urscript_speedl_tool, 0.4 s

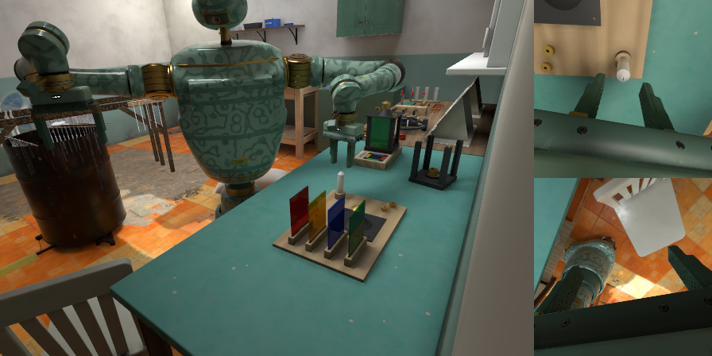R -465 184 687, 0 100 0, -98 0 -17, 110. L 210 341 859, 0 100 0, -68 0 73, 45. Base. Camera 477, -2 41 91, 100 6 0

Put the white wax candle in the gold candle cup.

speedl(in_tool([0.000, 0.000, 0.000, 0.00, 0.00, 0.00]), a=5) # right
rq_move(0) # right
speedl(in_tool([-0.002, 0.000, 0.012, 0.00, 0.00, 0.00]), a=5) # left
rq_move(150) # left
set_base([0.000, 0.000, 0.000])
